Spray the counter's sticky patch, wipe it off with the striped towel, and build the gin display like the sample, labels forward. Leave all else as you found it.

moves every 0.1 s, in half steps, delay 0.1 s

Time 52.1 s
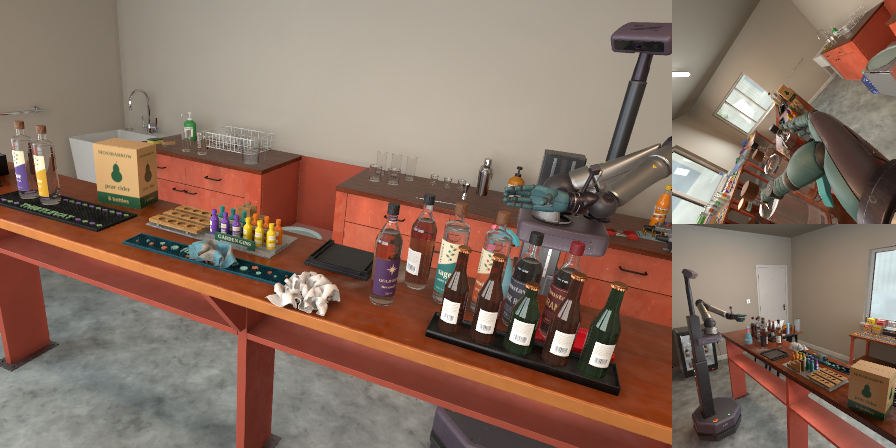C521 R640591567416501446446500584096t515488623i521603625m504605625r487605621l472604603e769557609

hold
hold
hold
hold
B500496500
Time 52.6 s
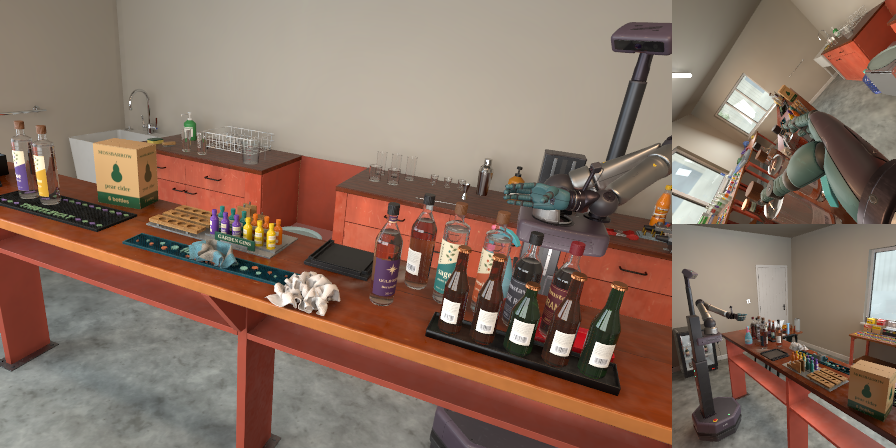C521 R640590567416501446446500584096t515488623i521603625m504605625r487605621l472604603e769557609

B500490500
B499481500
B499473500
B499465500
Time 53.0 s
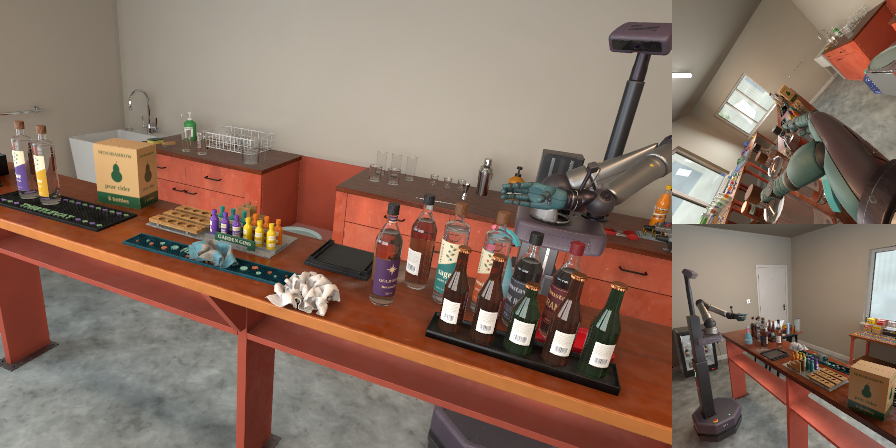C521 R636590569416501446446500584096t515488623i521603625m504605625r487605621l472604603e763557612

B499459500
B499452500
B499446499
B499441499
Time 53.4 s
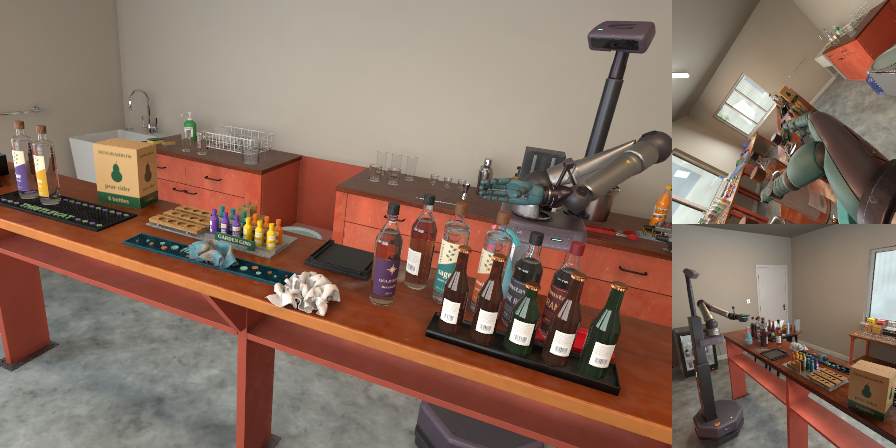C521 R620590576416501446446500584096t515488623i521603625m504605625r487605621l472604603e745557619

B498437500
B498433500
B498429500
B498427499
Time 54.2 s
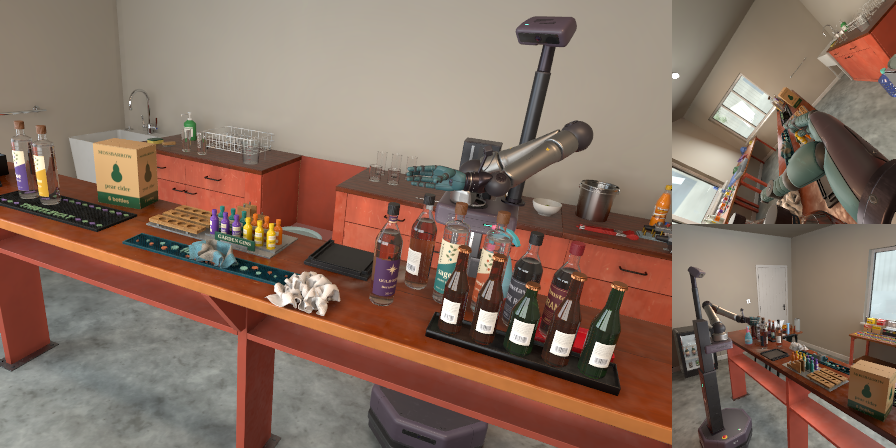C521 R566590599416501446446500584096t515488623i521603625m504605625r487605621l472604603e691557643

B498428500
B498431500
B499435500
B499439499
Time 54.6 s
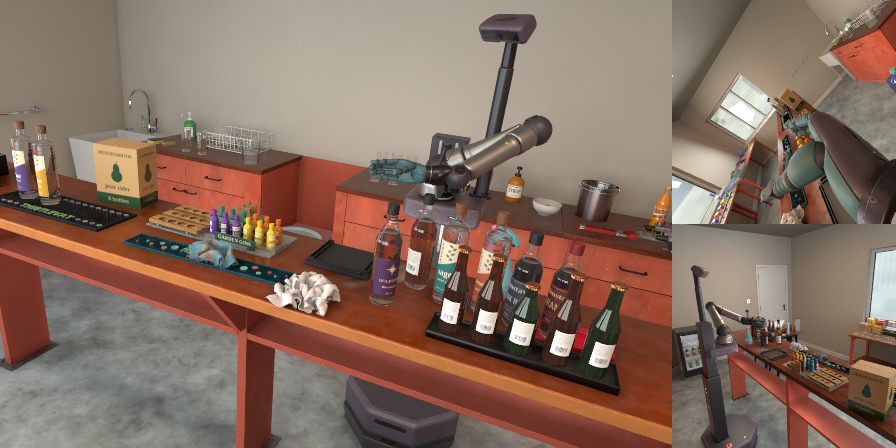C521 R539590611416501446446500584096t515488623i521603625m504605625r487605621l472604603e664557654

B499444499
B499449500
B499455500
B499462500
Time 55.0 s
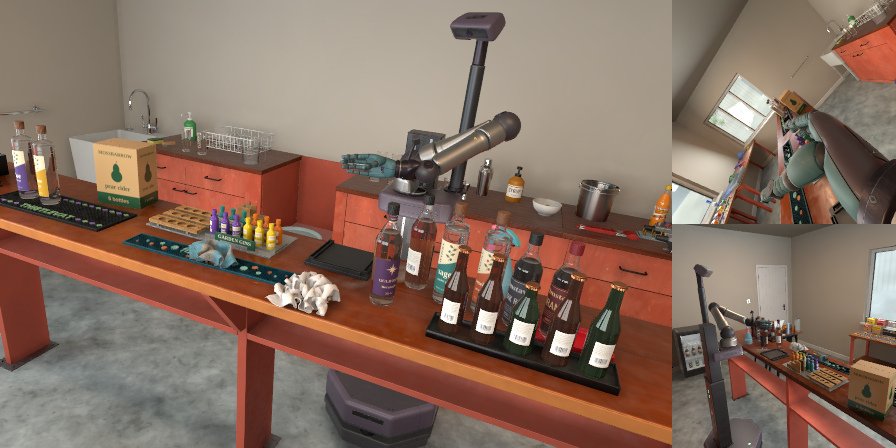C521 R518590620416501446446500584096t515488623i521603625m504605625r487605621l472604603e644557663

B499470500
B499478500
B500485500
hold
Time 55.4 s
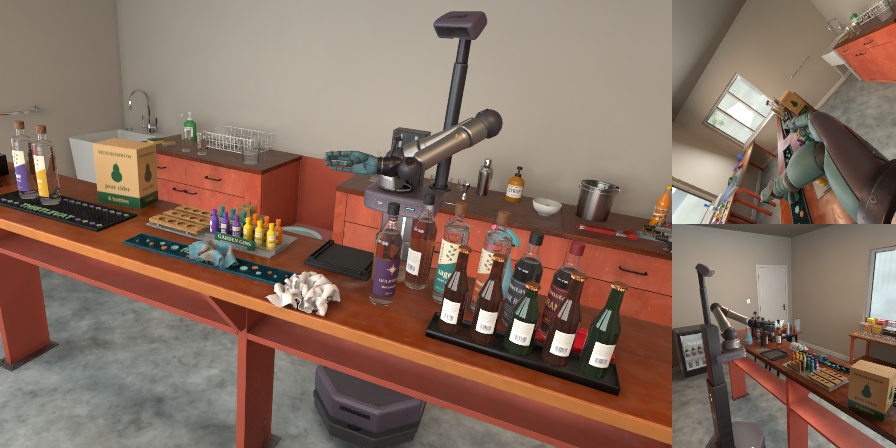C521 R507590625416501446446500584096t515488623i521603625m504605625r487605621l472604603e635557667

hold
hold
hold
hold
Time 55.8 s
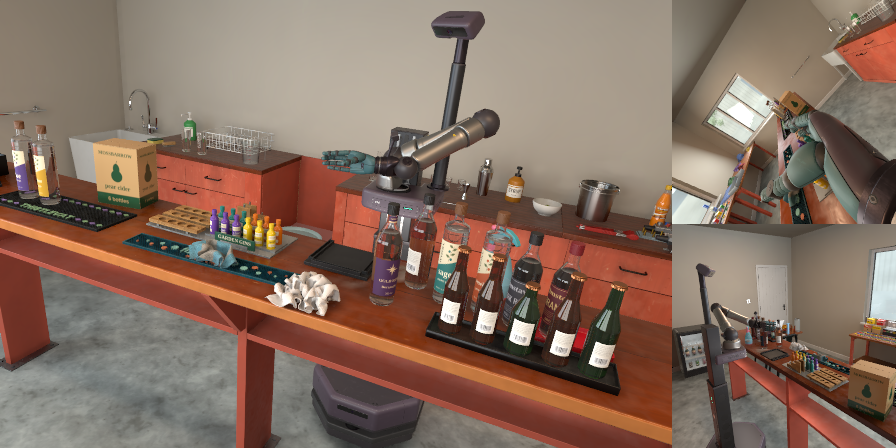C521 R507590625416501446446500584096t515488623i521603625m504605625r487605621l472604603e635557667

hold
R490502500490500497500t500505501i500501500m500499500r500496500l500497501
R485504497476498495500t500512503i500497501m500497500
R474508491460496490500t500503501i500498500m500496500l500499501
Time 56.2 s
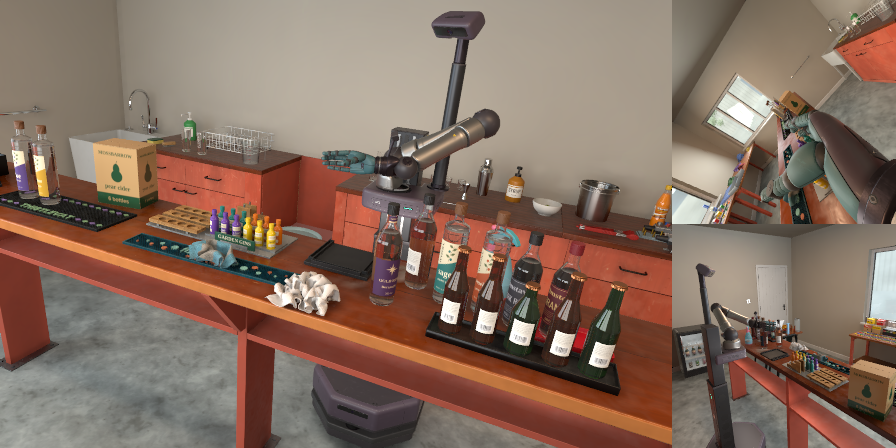C521 R506591625416500446446503584096t515491624i521604625m504605625r487603621l472602604e634557666

R465512487445496487500t500509502i500496501
R459514485435496484500t500496499i500499500
R456514482429498482500t500506501i500501500m500498500l500499501
R456514482427498481500t500512501i500499500m500496500
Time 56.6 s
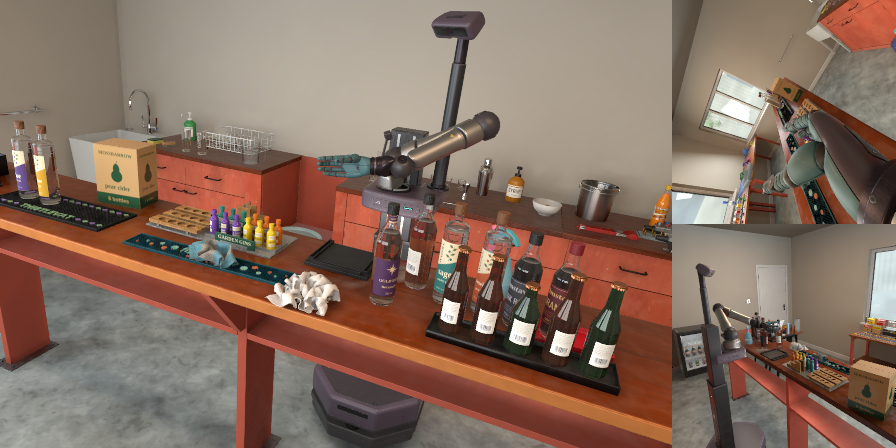C521 R500592622416489446446532578087t515497625i521596627m504602625r487601621l472602604e633559659

R457514481427500478500t500496499i500505498m500500501
R459514482428500477500m500501500
R460512483429502475500
R462512484429502472500
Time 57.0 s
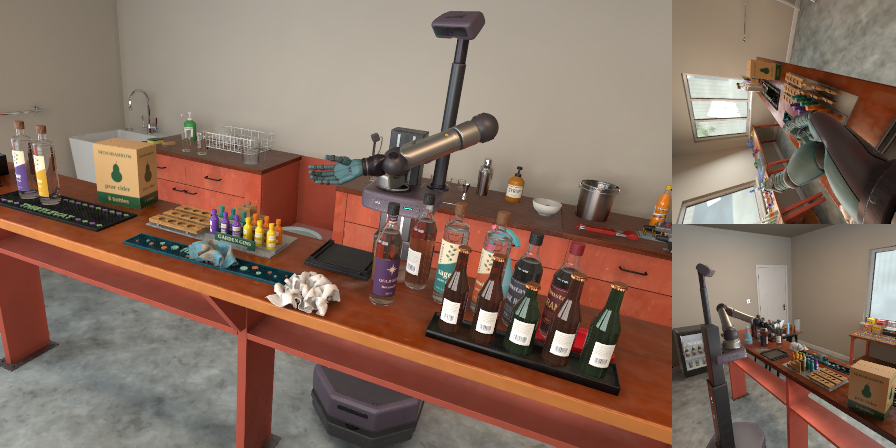C521 R494594619415478453452566557091t515495625i521600625m504601626r487601621l472600605e628558653

R463510486433504473500
R463512483443502483500
R462514484457504498500
R462518484479502519500
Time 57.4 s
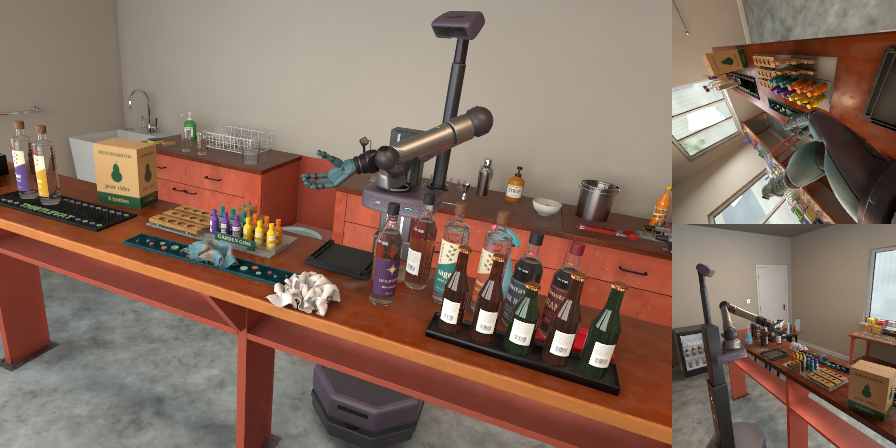C521 R487596617411473464462588529094t515492624i521601625m504601625r487601621l472600605e623557648

R463518486498504536500
R462520487509504542500
R462520487501504533500
R464520488485504517500
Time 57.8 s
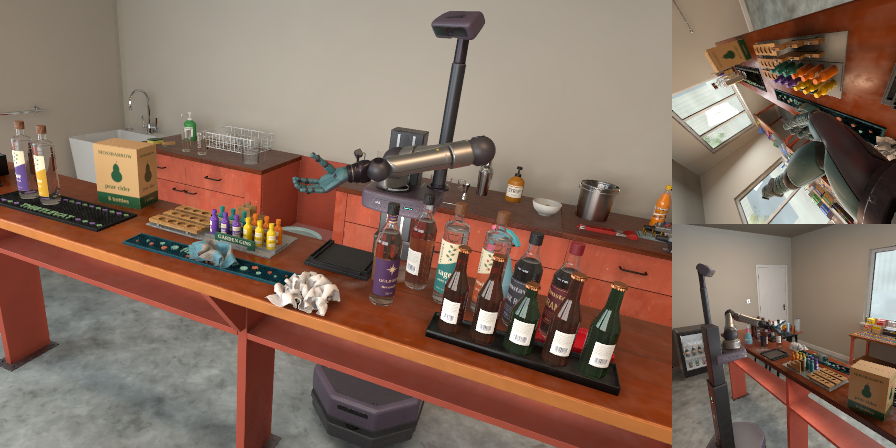C521 R482598613416456467447581527094t515492624i521601625m504601625r487601621l472600605e625589632

R468516489465502494500
R474512488448500477500
R477508488439498465500
R475506487434498461500
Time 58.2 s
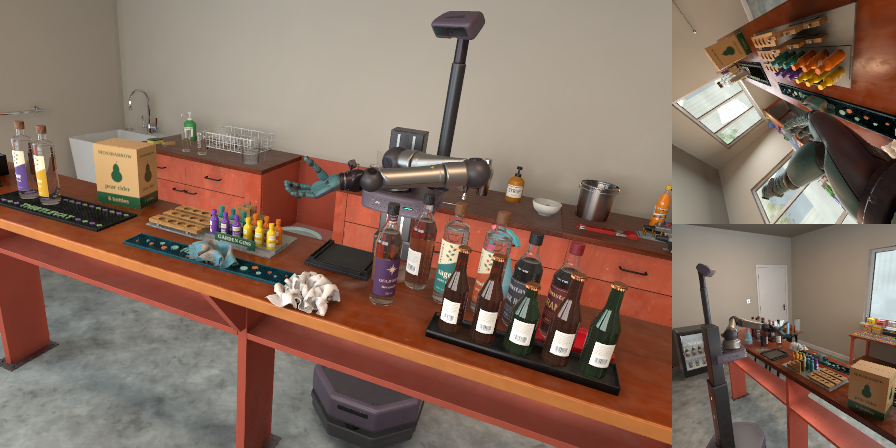C521 R477601611415453477450586511094t515492624i521601625m504601625r487601621l472600605e620586629

R473508485434498461500
R468510486433500463500
R465512484433502463500
R463514483432506465500
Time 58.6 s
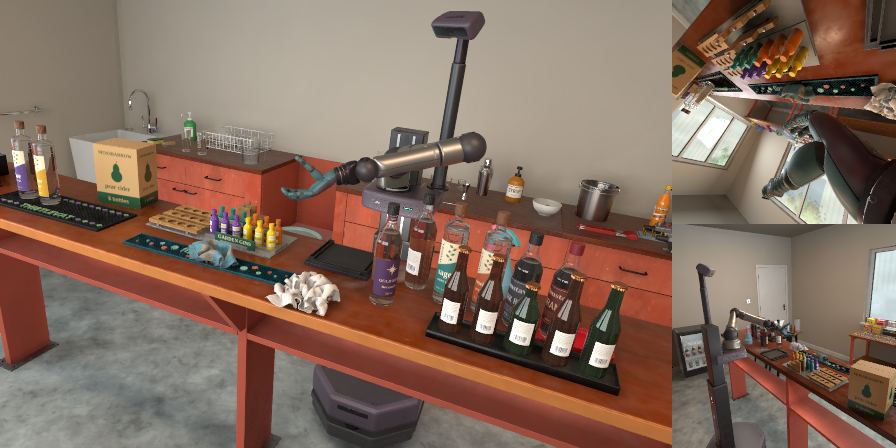C521 R472603609406467492469592476094t515492624i521601625m504601625r487601621l472600605e611566631

R460514480432508465500
R458516479433510466500
R455516480434510464500
R454518481434512464500
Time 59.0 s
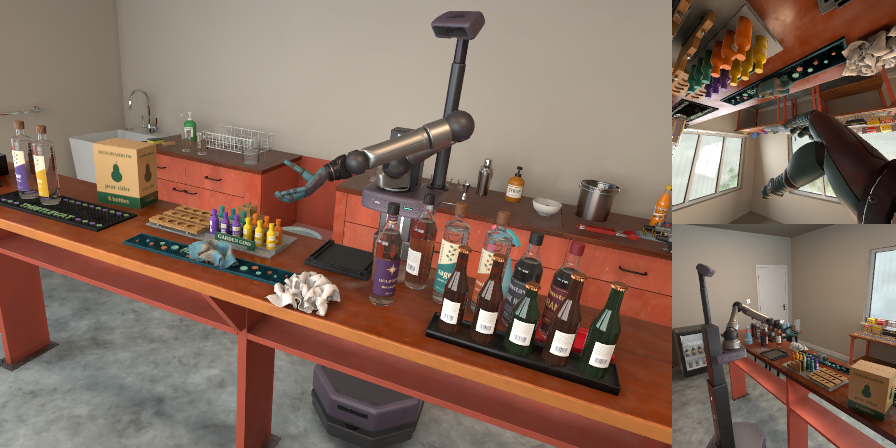C521 R465606606401486506485581443094t515492624i521601625m504601625r487601621l472600605e597552633

R453520480434514461500
R450522480435516460500
R448522479438516459500
R445524480439518458500
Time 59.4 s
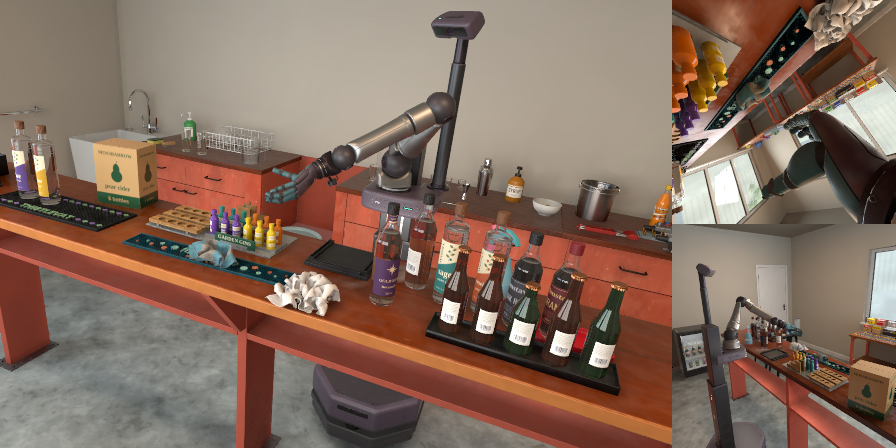C521 R458611603402511515494557418094t515492624i521601625m504601625r487601621l472600605e579540638

R445526480442518455500
R445526480443520453500
R443526480444520451500
R443528480447522451500
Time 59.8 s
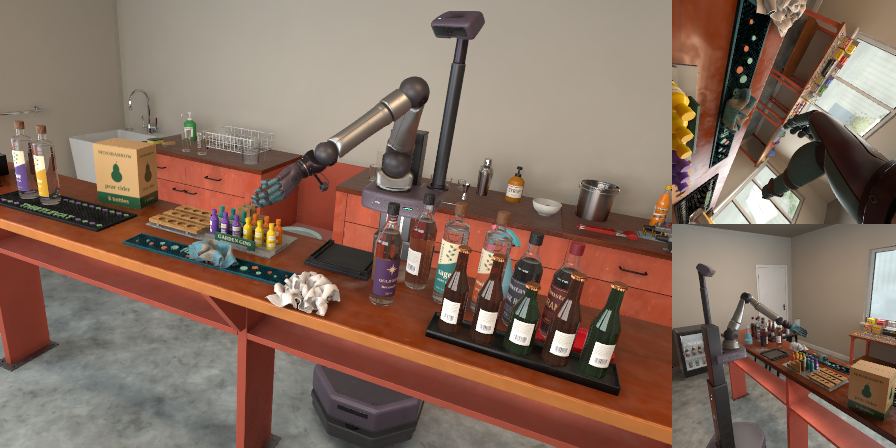C521 R449617599410541517495529404094t515492624i521601625m504601625r487601621l472600605e557532647

R441530479449522448500
R441532479452522447500
R440534481454522444500
R437536481459524440500
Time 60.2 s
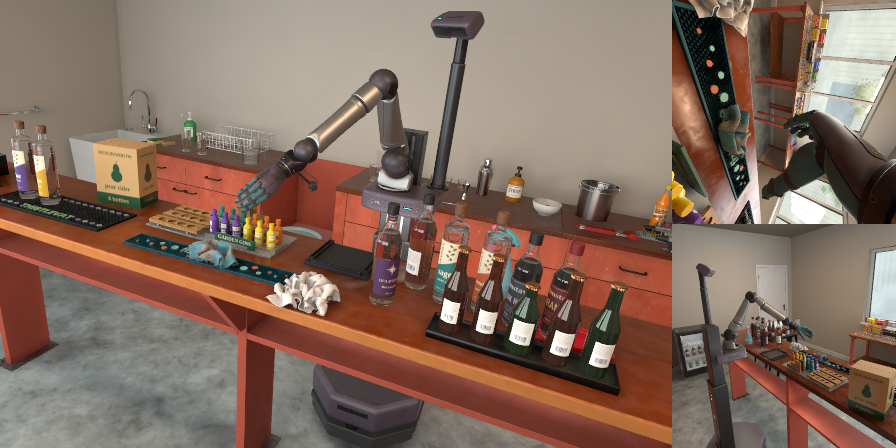C521 R440624595428569512487504401094t515492624i521601625m504601625r487601621l472600605e532533661

R434538481462524437500
R433542480467522434500e357584566
R433546480473520433500e370600546
R434546479478516432500e386614520
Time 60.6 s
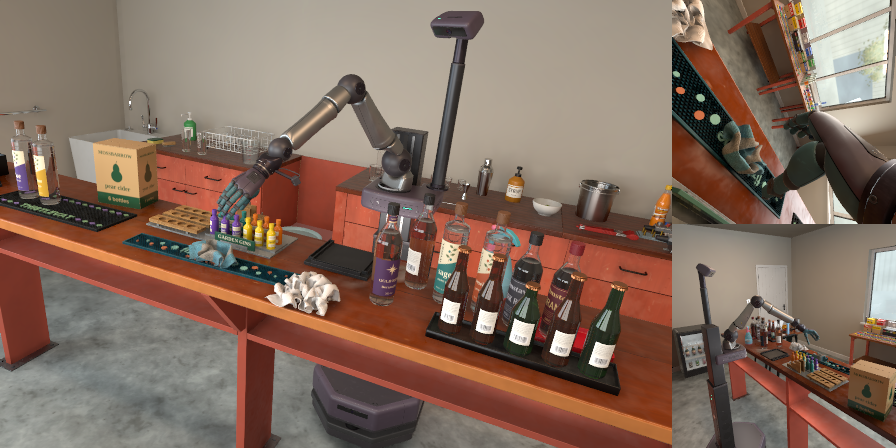C521 R430632591458591504472492404094t515492624i521601625m504601625r487601621l472600605e508544672

R439546478485512439500e405620497
R449544482492506450500
R467548488498500462500
R485548494502496474500
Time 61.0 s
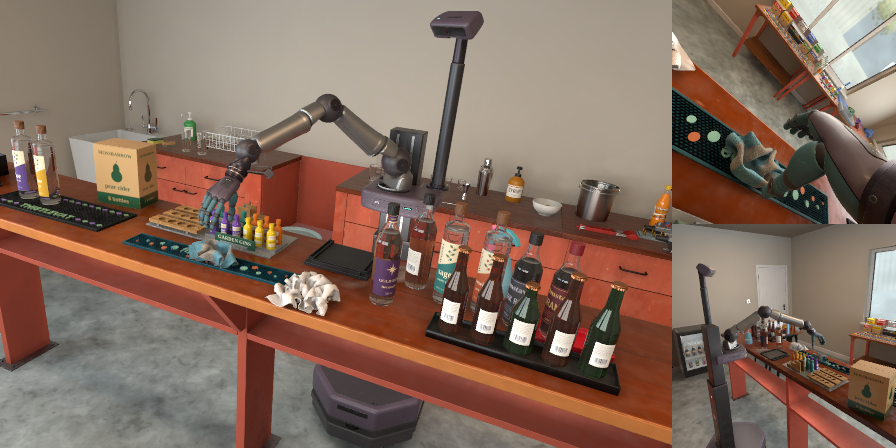C521 R421640587491600499463495407094t515492624i521601625m504601625r487601621l472600605e494563671

R497536498503496485500
hold
hold
hold
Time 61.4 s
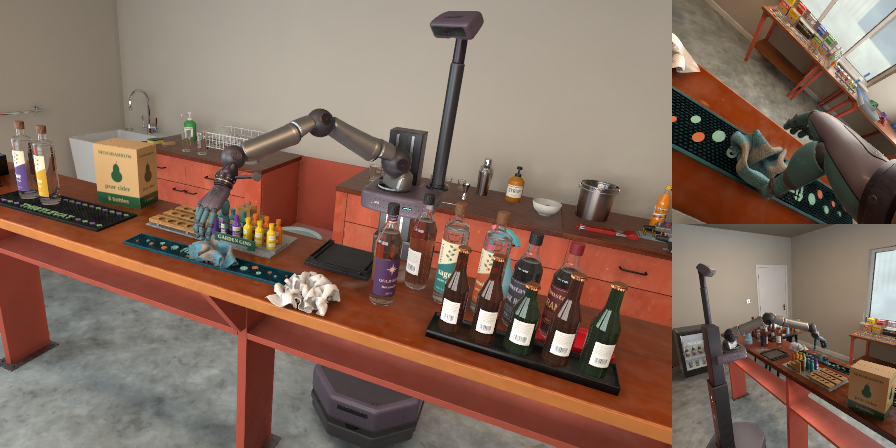C521 R420646586500600500465500406094t515492624i521601625m504601625r487601621l472600605e492570668

R503498502
hold
R503502502
R500518503
R499540502
R499568502
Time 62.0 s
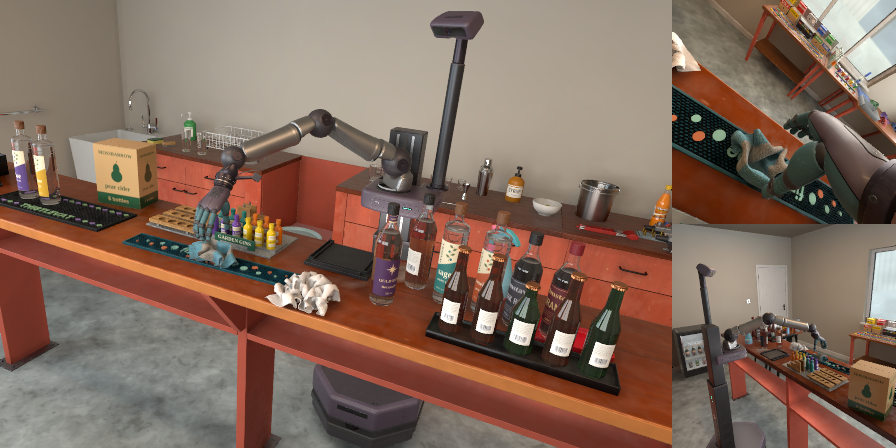C521 R420647587500600500465500406094t515492624i521601625m504601625r487601621l472600605e491571668

R499584502
R502582501
R502566501
R503538502
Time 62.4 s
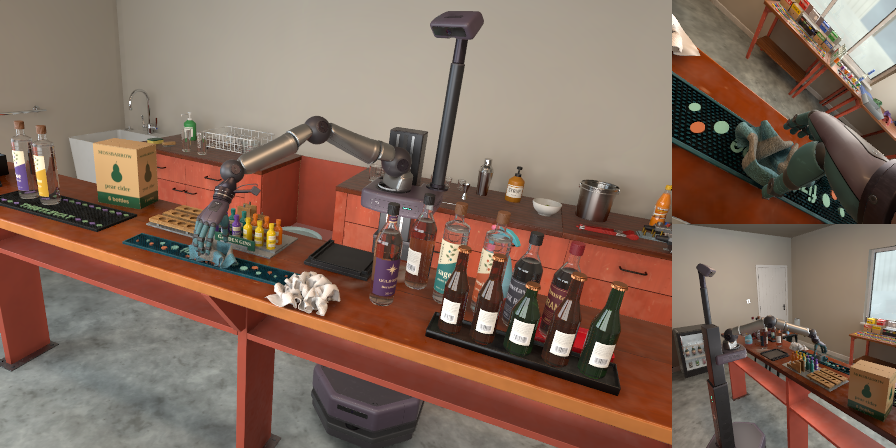C521 R419660587500600500465500406094t515492624i521601625m504601625r487601621l472600605e489578667

R503518502
R503504502
hold
hold
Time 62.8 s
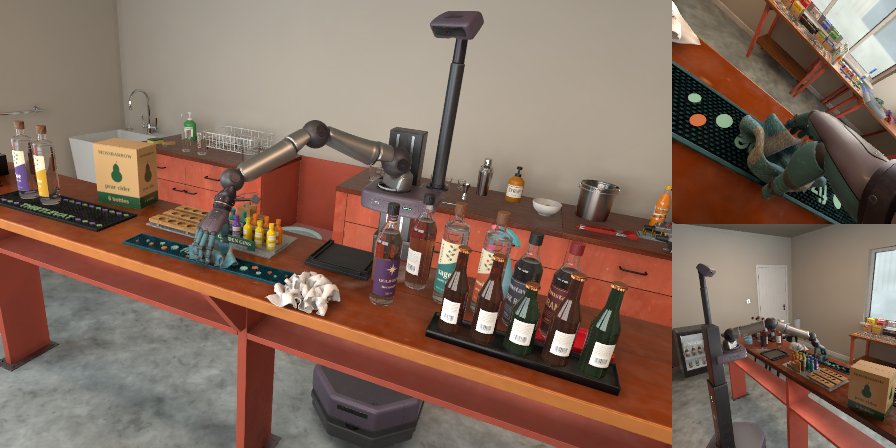C521 R419664587500600500465500406094t515492624i521601625m504601625r487601621l472600605e488579667

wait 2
R504496501
R507496500
hold
R506496499
hold
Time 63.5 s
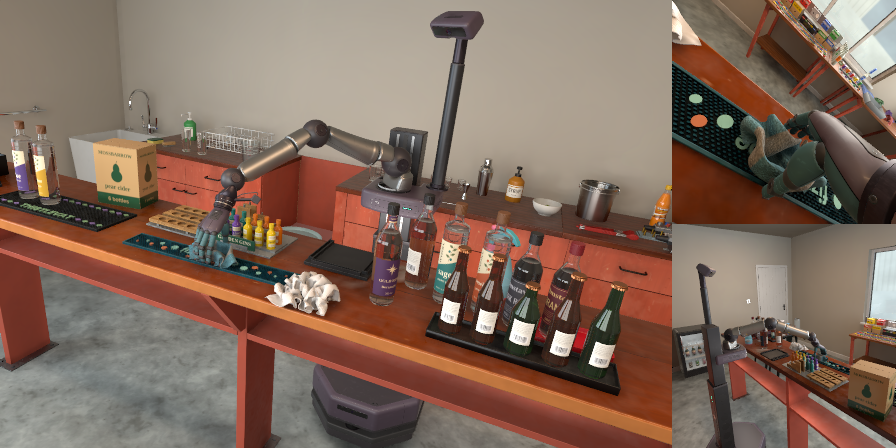C521 R420664587500600500465500406094t515492624i521601625m504601625r487601621l472600605e489579667

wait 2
Rt500502500i500497500m500497500r500497500l500498501
Rt500512500i500487500m500488500r500487500l500490504
Ri500487500m500488500r500487500l500490504
R503498502t500511500i500488500m500488500r500487500l500488503
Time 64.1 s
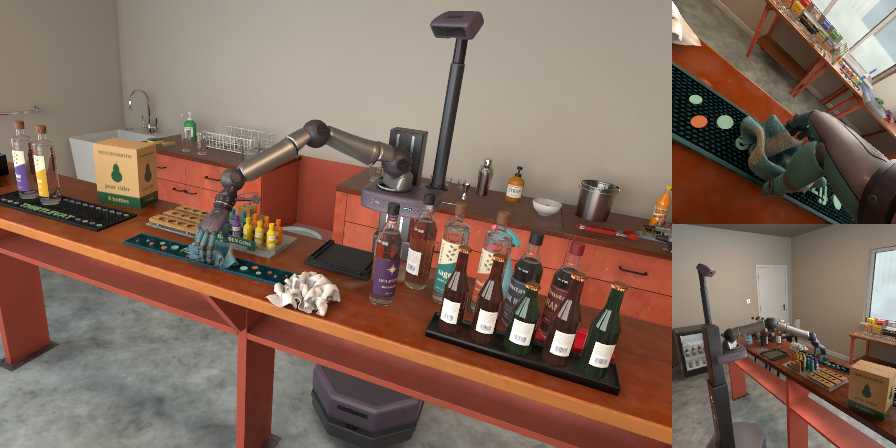C521 R420663586500600500465500406074t515502625i521591625m504591625r487591621l473590609e489579667

Rt500511500i500487500m500488500r500487500l500489500
Rt500512500i500487500m500488500r500487500
Rt500511500i500488500m500488500r500488500
Rt500510500i500488500m500488500r500488500l499493499
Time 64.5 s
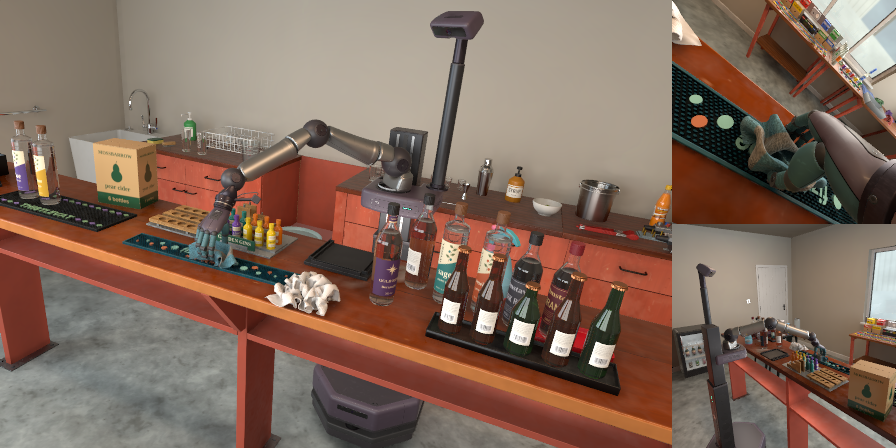C521 R420664587500600500465500406047t515514625i521576625m504578625r487576621l473579609e489579667

Rt500510500i500488500m500488500r500488500l499488500
Rt500510500i500488500m500488500r500488500l500488500
Rt500511500i500489500m500488500r500490500l500488500
Rt500512500i500495500m500495500r500495500l500495500
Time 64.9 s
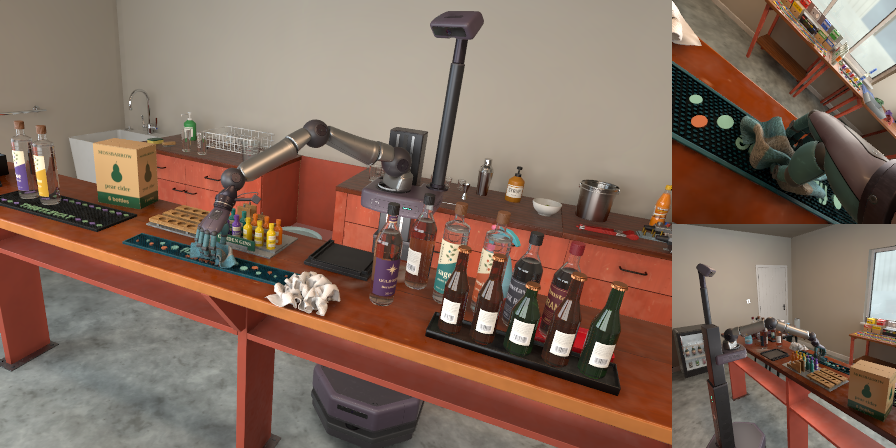C521 R420664587500600500465500406022t515525625i521562626m504563626r487562622l472566609e489579667

Rm500497500r500495500l500494500
Rt501512496i500492498m500496498r500493500l500493500
Rt502522492i499485496m500491497r500492500l500491500
Rt503526488i499482494m500489496
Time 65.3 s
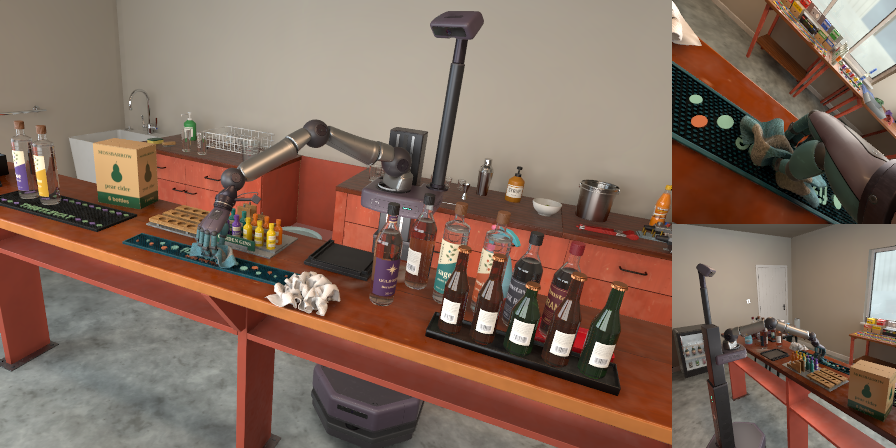C521 R420664587500600500465500406009t515534624i521557625m504559625r487555622l472557609e489579667

hold
R504482501t503523490m501492497r501497500l500498500
R504460501t502521492i500487495
R506436502t502518494i500489496m501493498
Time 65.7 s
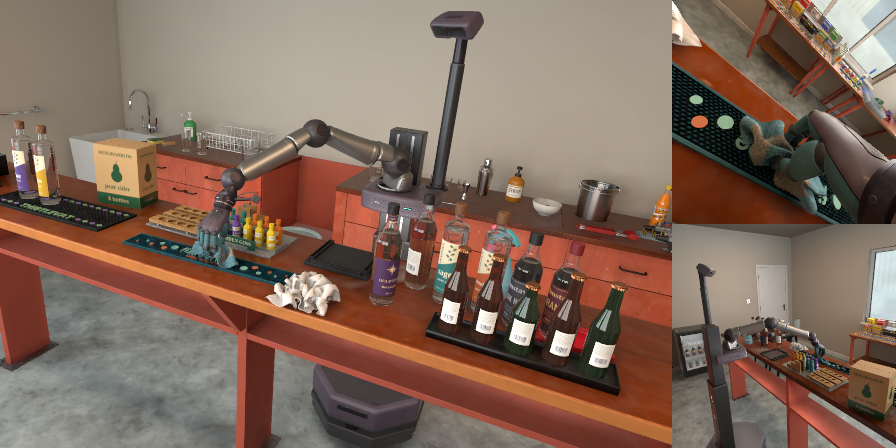C521 R420662586500600500465500406006t515535623i521556625m504557625r487552622l472553609e489577668

R513424502t501514496i499490497m500494499r500498499l500499500
R540432502499496502500t500511497i499492498m500495499r500498499l500498500
R578448502498492503500t500508498i499493498r500497499
R612466503498488503500t500507498i500494498l500498500
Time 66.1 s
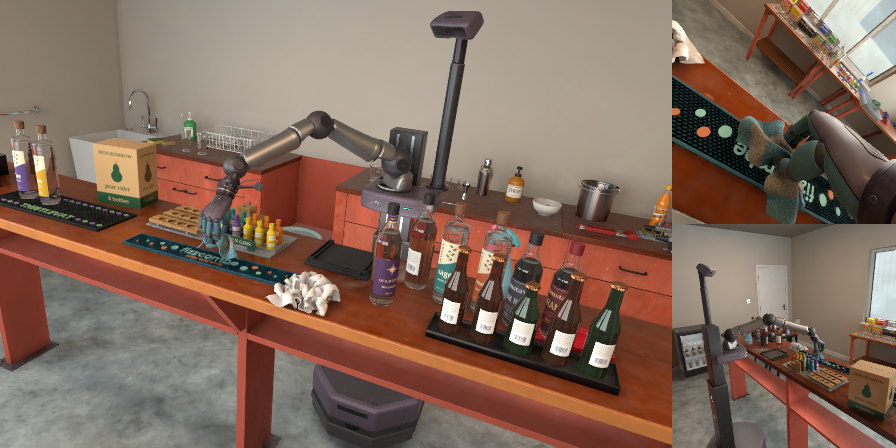C521 R425651587499600500466499406008t516533624i521555626m504556626r487550622l472551609e492568670

R635478505496486505500t500506499i500495499m500496499
R628486505496488502500t500505499i500496499
R606494504496490502500t499505499m500497499
R569496504r500498500l500499500
